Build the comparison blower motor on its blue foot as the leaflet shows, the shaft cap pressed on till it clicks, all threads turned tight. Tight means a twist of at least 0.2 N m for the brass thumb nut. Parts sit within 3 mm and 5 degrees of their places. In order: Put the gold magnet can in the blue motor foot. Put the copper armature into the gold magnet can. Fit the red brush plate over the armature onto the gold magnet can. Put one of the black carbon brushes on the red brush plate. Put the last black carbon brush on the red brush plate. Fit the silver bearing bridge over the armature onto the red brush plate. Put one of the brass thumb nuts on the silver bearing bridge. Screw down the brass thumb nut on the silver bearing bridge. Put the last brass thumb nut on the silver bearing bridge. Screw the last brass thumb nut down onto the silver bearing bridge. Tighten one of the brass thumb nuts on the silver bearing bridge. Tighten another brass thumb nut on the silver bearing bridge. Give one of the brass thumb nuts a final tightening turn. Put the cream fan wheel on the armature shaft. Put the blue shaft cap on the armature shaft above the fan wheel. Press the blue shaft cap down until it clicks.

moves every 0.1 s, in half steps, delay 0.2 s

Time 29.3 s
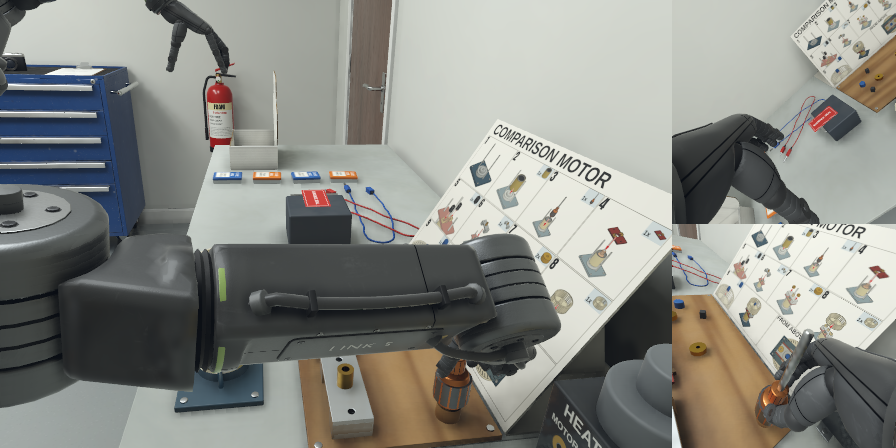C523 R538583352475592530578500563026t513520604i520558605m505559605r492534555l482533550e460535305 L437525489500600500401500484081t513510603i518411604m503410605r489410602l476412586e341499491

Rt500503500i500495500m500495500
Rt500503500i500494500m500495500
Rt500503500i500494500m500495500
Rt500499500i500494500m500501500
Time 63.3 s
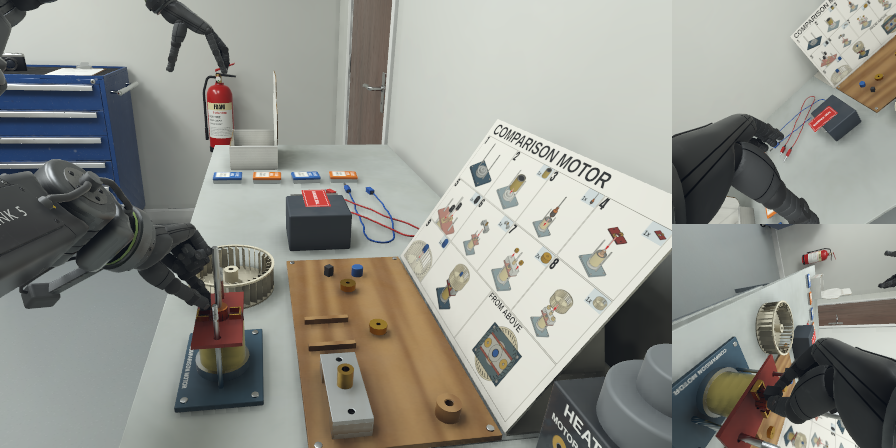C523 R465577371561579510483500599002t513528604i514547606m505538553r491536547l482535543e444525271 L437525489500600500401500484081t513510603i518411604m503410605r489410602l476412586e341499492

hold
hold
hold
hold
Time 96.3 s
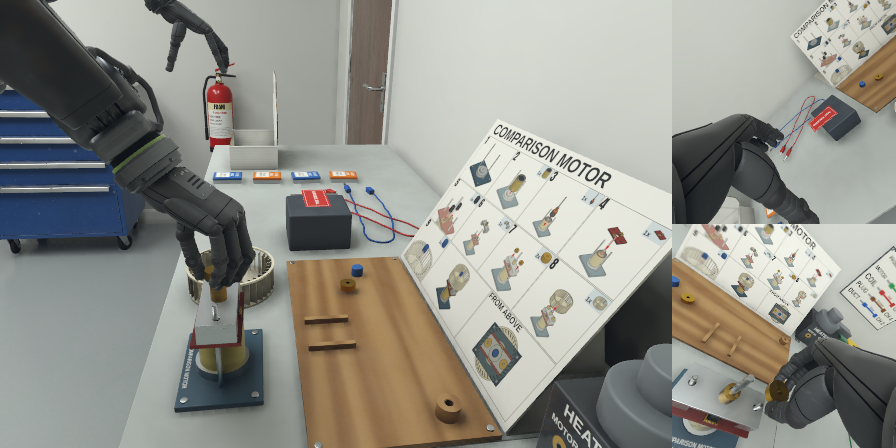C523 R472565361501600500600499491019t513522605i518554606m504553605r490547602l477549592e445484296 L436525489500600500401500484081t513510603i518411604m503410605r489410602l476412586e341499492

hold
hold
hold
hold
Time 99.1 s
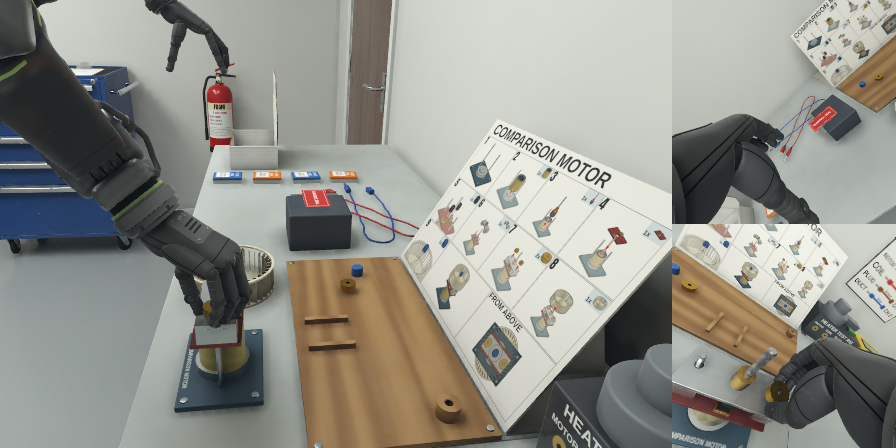C523 R472574361502600503600498490020t513521605i518554606m503553605r490547602l477549592e449490298 L437525489500600500401500484081t513510603i518411604m503410605r489410602l476412586e341499492

Rt500498500i500502500m500502500r500502500l500502500
Rt500498500i500502500m500503500r500503500l500503500
Rt500497500i500503500m500504500r500504500l500504500
Rt500496500i500506500m500506500r500510500l500509500
Rt500499499i500505499r500512500l500510500
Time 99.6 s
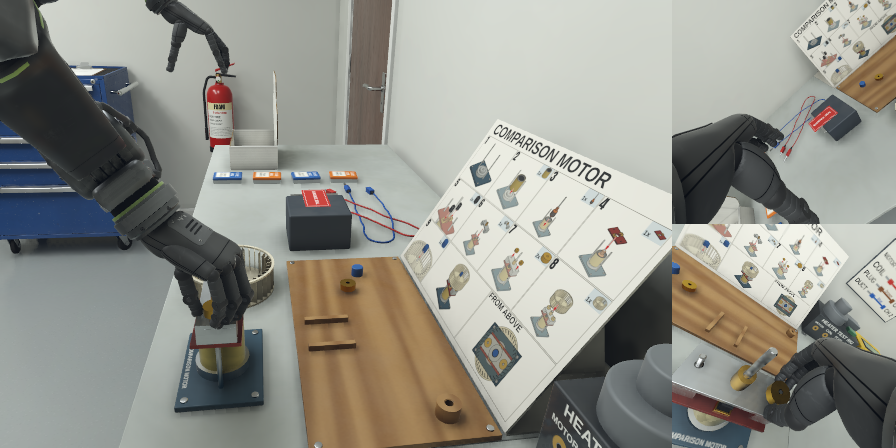C523 R472574361502600503600498490025t512518605i517556606m503556606r490549602l477551592e449490298 L437525489500600500401500484081t513510603i518411604m503410605r489410602l476412586e341499492

Rl501508500
Rt500502500l500506499
hold
hold
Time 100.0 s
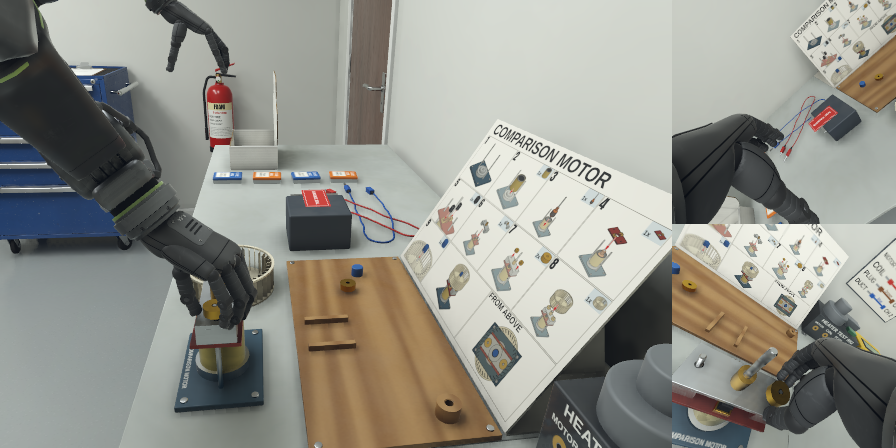C523 R472574361502600503600498490032t512517604i517561605m503561606r490561602l477561592e449490298 L437525489500600500401500484081t513510603i518411604m503410605r489410602l476412586e341499492

R484496524497500501500e505490535
R472494546494500504500e509486562
R471496537e508486553
R480498510m500499499
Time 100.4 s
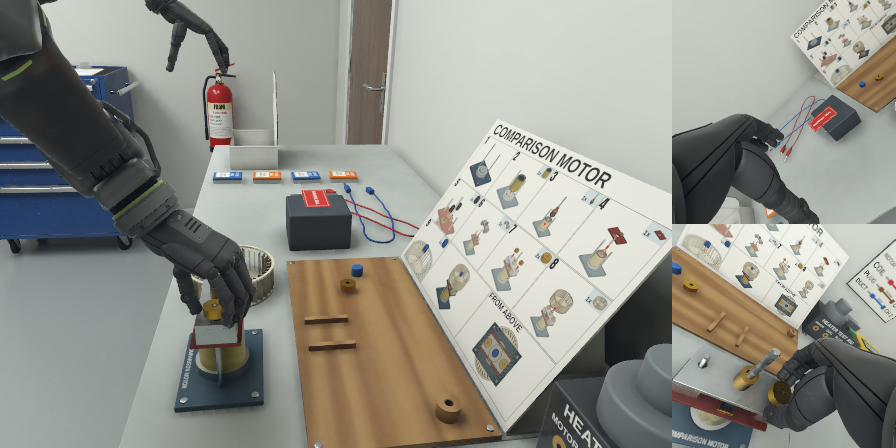C523 R471574363502600502600498491031t512518605i517562605m503561606r490562602l476564591e449490299 L437525489500600500401500484081t513510603i518411604m503410605r489410602l476412586e341499492

R487498483m500496498
R489498469m500494498r501493499
R489498463m500492498r501492499
R490500461m499489498r501493499
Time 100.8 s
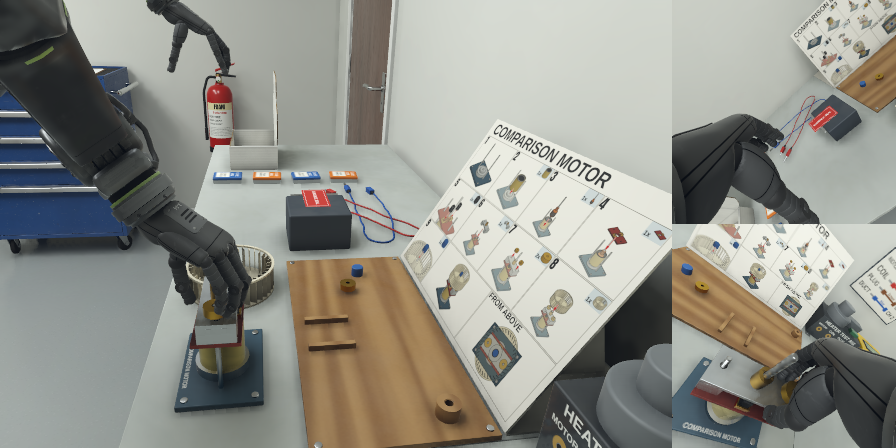C523 R469574365500600500600500491034t512518605i517562605m504568606r489566603l476564591e450488304 L437525489500600500401499484081t513510603i518411604m503410605r489410602l476412586e341499492

R490500461i500497500m499487497r500498499
R495500465i499493500m500488497r500501500
R522500478i499490500m500491498r500502500
R550500495i499488499m500501501r500502501
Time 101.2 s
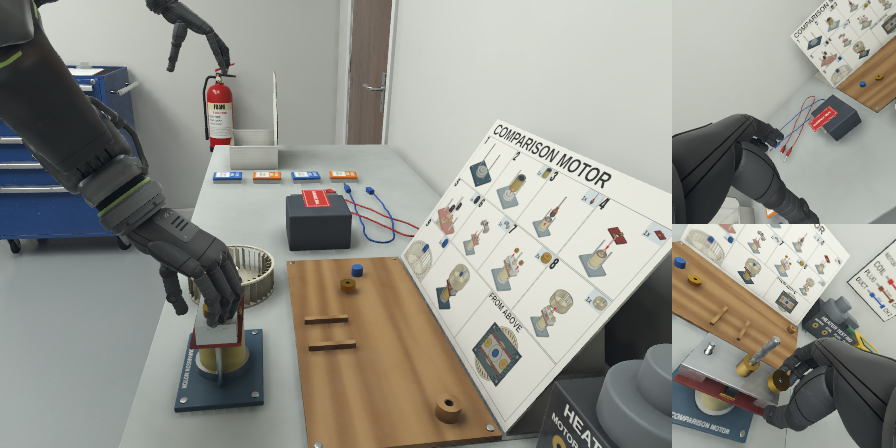C523 R468574360500600500600500491034t512518605i518569606m503560605r490559601l476564591e448488299 L437525489500600500401500484081t513510603i518411604m503410605r489410602l476412586e341499492

R551500512i500490499m500505502e506504513
R534500526i500498499
R515500532i500503500
R502500539t505506500
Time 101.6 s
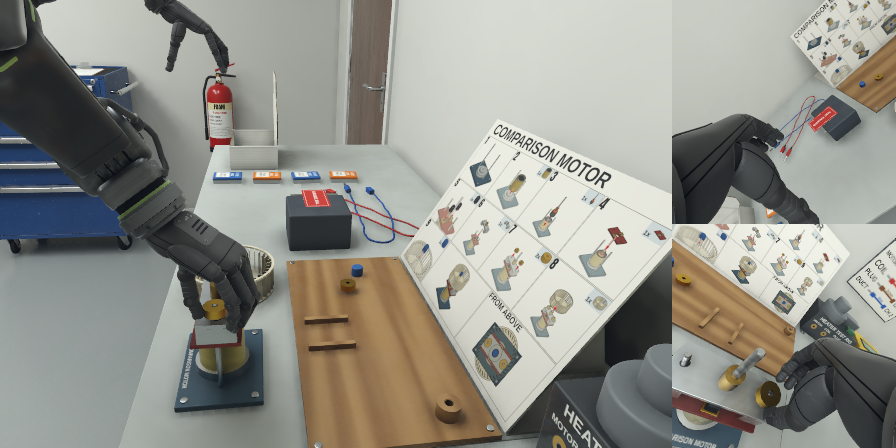C523 R474574359500600500600500491031t510514605i517557605m503559605r490562602l476564591e448489296 L436525489500600500401500484081t513510603i518411604m503410605r489410602l476412586e341499492

R477500539t507509500m500501500
R451500534t507511499
R449500513t503505499
R463498490t499500500
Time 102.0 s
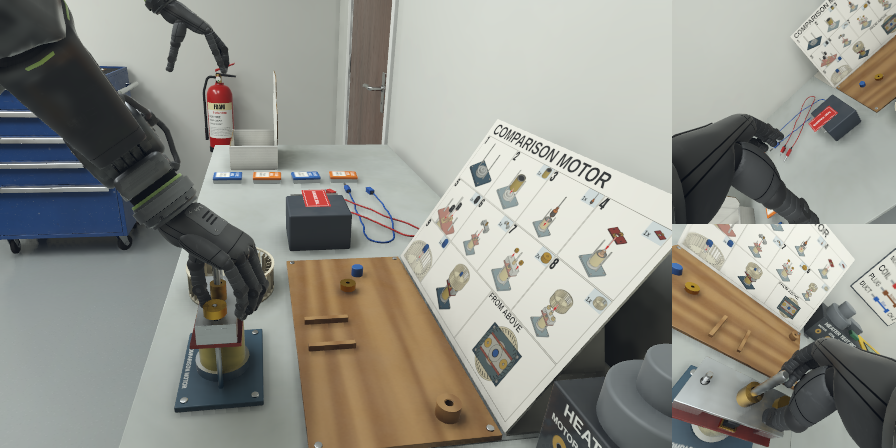C523 R474574365500600500600500491031t513517605i517560605m503561605r490562602l476564591e450489303 L437525489500600500401500484081t513510603i518411604m503410605r489410602l476412586e341499492

R482498473r500497499e491494482
R488500465t498498500r500493499
R490500461m500495499r500492498
R490500461m499491498r500493499
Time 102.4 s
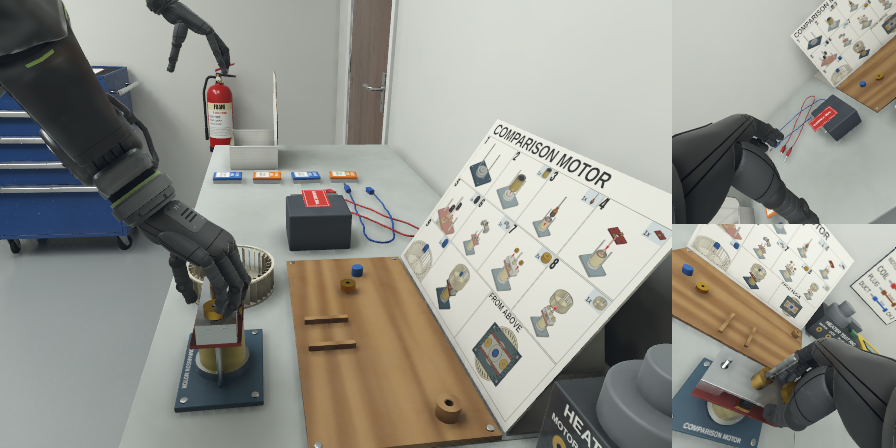C523 R469574365500600500600500491033t513518605i517561605m504567606r489567603l476564591e450488304 L437525489500600500401499484081t513510603i518411604m503410605r489410602l476412586e341499492

R490500461m499489498r500498500
R495500465m500489497r500501500
R522500478i499490499m501492498r500502500
R550500495i499488499m500501500e502506494
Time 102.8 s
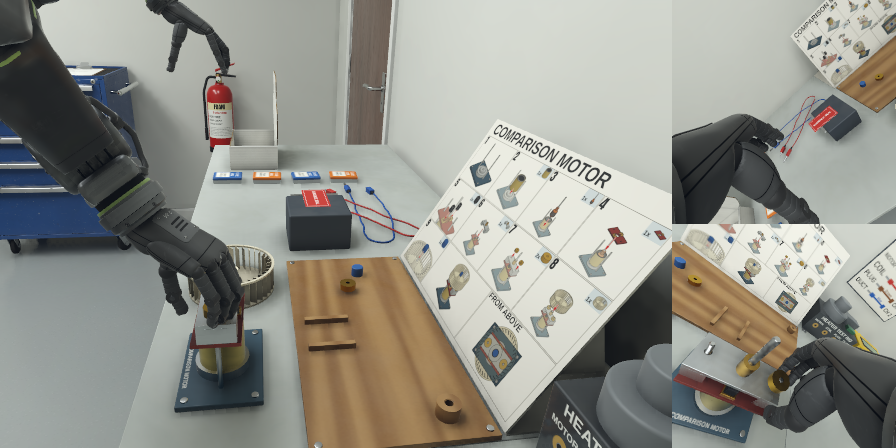C523 R468574360500600500600500491035t512518604i519569606m503561605r489560602l476564591e448488299 L437525489500600500401500484081t513510603i518411604m503410605r489410602l476412586e341499492

R550500514i499490499m500504501e508504515
R536500526i500498500e512500529
R516500535i500503500m500502501
R503500537t505505500
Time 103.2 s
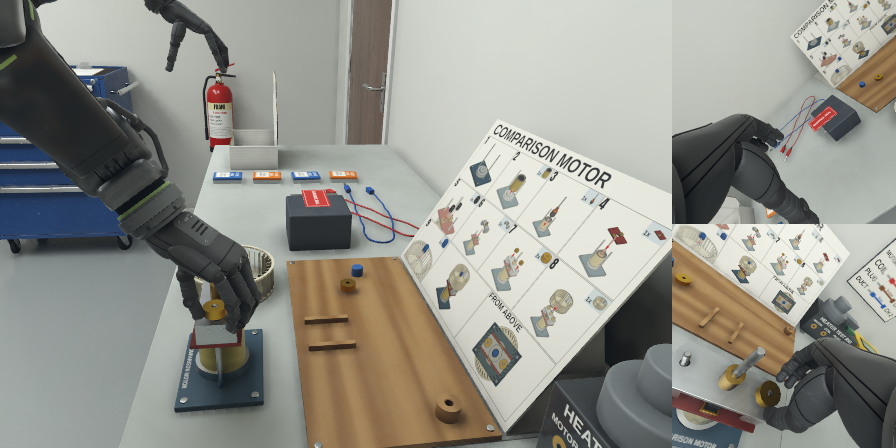C523 R474574359500600500600500491031t510515604i517557605m503560605r489561602l476564591e448489297 L436525489500600500401500484081t513510603i518411604m503410605r489410602l476412586e341500492

R475500538t508509500
R451500534t507511500
R449500513t503506500
R463498490t499501500
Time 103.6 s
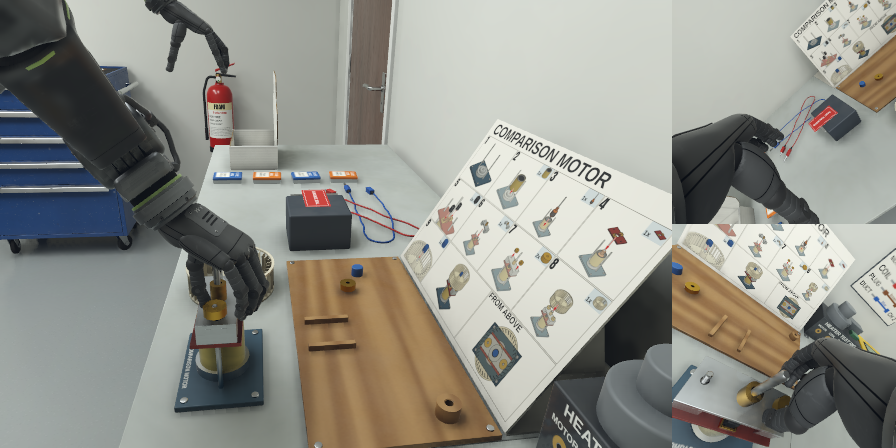C523 R473574365500600500600500491032t513516604i517561605m503561605r489561602l476564591e450489303 L437525489500600500401500484081t513510603i518411604m503410605r489410602l476412586e341499492

R482498473t498498500
R487500464r500493500
R490500461r500492499e488496471
R490500461m499492498r501493499
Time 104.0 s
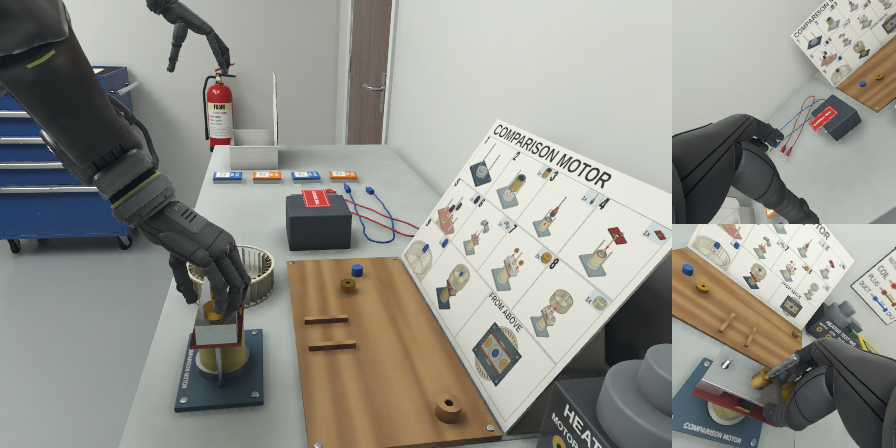C523 R469574366500600500600500491031t513519604i517561605m504565606r489568602l476564591e450488304 L437525489500600500401500484081t513510603i518411604m503410605r489410602l476412586e341499492

R490500461i500498500m499489498r501498500
R495500465i499494500m500489497r500501500
R522500478i499490499m500492498
R550500495i499488499m501500500
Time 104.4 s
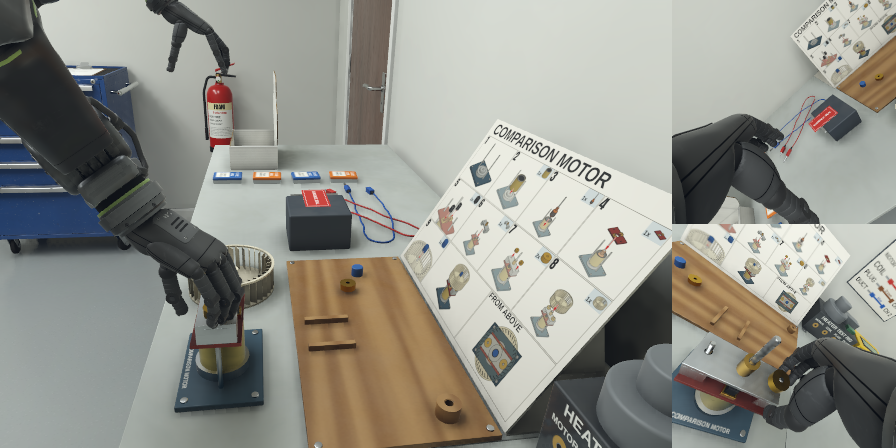C523 R468574360500600500600500491035t513518604i519570606m503561605r490560602l476564591e448488299 L437525489500600500401500484081t513510603i518411604m503410605r489410602l476412586e341499492

R553500513i499490499m500503501
R536500526i500498500m500504501
R516500535i500502500e513500538
R502498539t505506500i500504500e511494544
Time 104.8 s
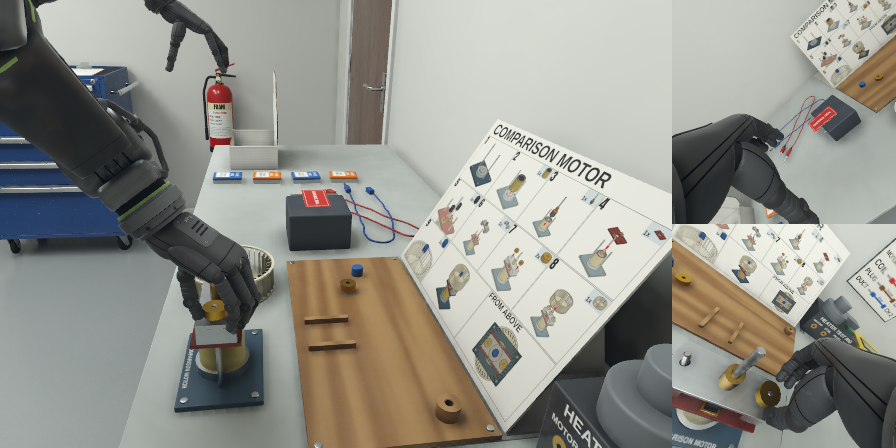C523 R474574359500600500600500491031t510514604i517557605m503559605r489561602l476564591e448489297 L436525489500600500401500484081t513510603i518411604m503410605r489410602l476412586e341499492

R477498539t507509500
R451500534t507511500
R448500512t503506500
R463498490t500501500
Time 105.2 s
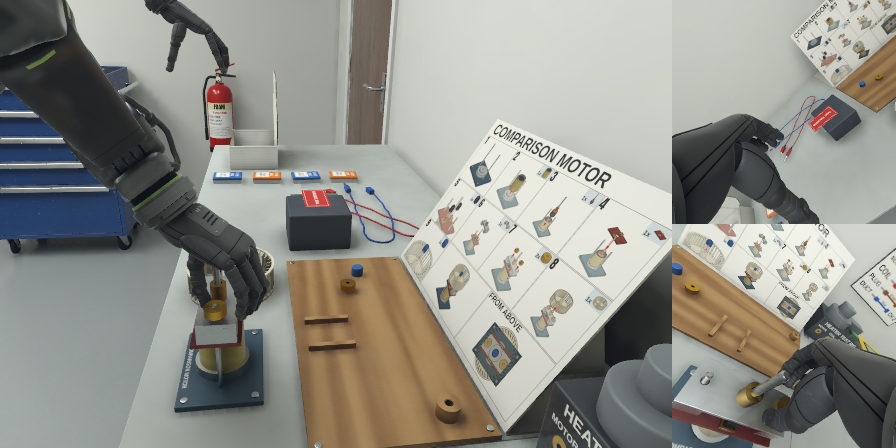C523 R474574365500600500600500491032t513516605i517561605m503561605r489561602l476564591e450489303 L437525489500600500401500484081t513510603i518411604m503410605r489410602l476412586e341499492

R480498472t498498500
R488500465
R490500461r501492499
R490500461m499491499r501493499
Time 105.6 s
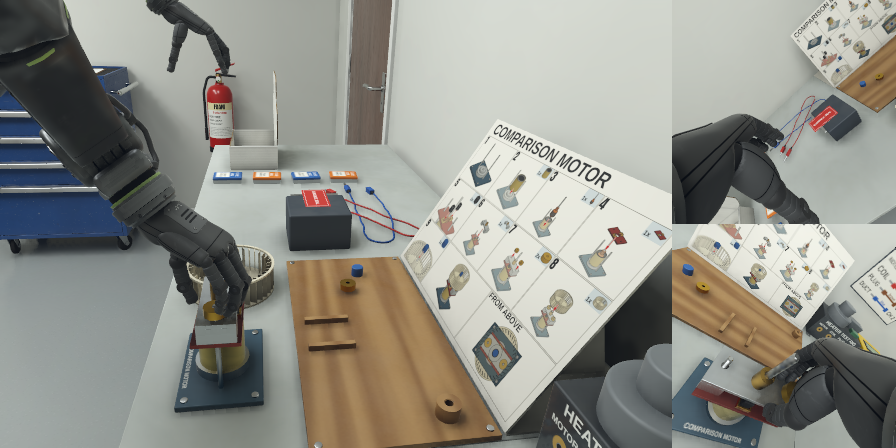C523 R469574365500600500600500491033t513519604i517561605m504567606r489567602l476564591e450488304 L437525489500600500401499484081t513510603i518411604m503410605r489410602l476412586e341499492

R490500461i500498500m500489498r500497500e488498471
R492500466i499493500m500489498r500501501
R508500488i499490500m501492499
R523500512i499488499m500500501r500502500
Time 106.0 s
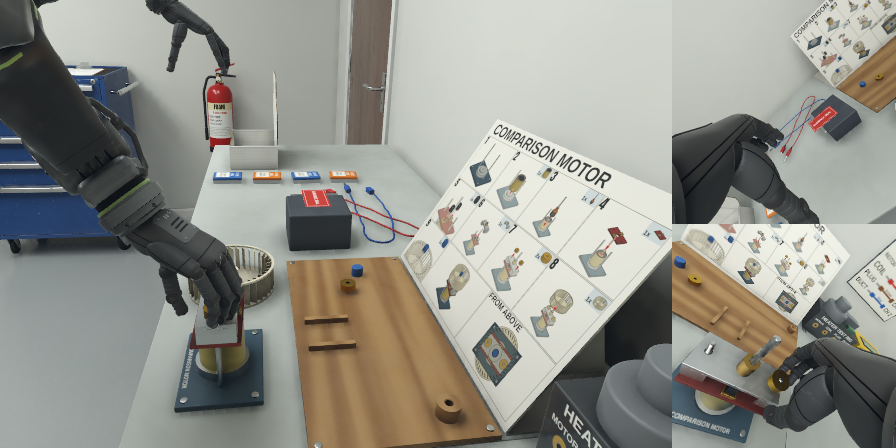C523 R468574359500600500600500491035t513518604i519569606m503561605r490559602l476564591e448488299 L437525489500600500401500484081t513510603i518411604m503410605r489410602l476412586e341499492

R525500521i499488499m500503501
R518500516i500490498m500504500
Rm500503500
Ri500497499
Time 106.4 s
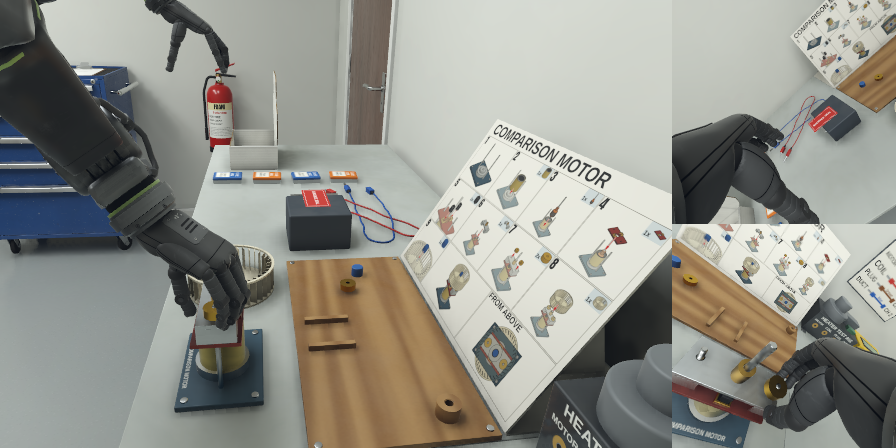C523 R471574361500600500600500490029t513518604i517559605m503559605r490562602l476564591e449488299 L437525489500600500401500484081t513510603i518411604m503410605r489410602l476412586e341499492

Ri500499500
Ri500500501
Ri500501500
R495500503i500502500
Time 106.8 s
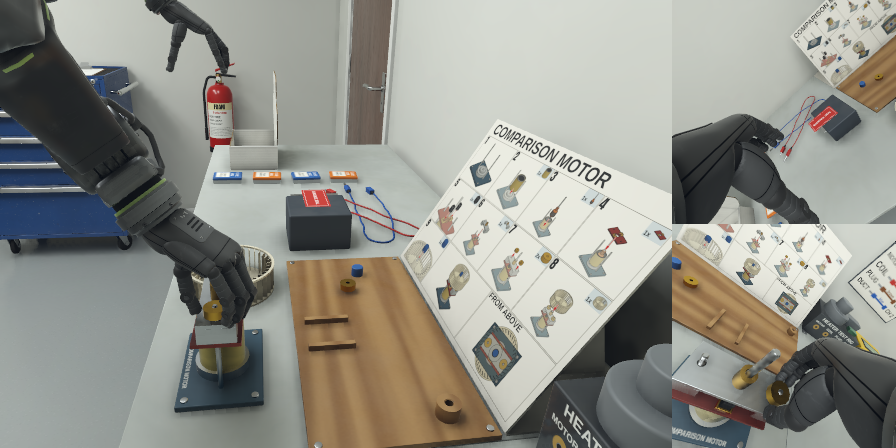C523 R472574361500600500600500491029t512518604i518557605m503561605r490562602l476564591e449489300 L437525489500600500401500484081t513510603i518411604m503410605r489410602l476412586e341499492

R484500522
R474500542i500503500
R475498532e506494540
R483498507e498494512
R487498481m500495499r501495500e494496487
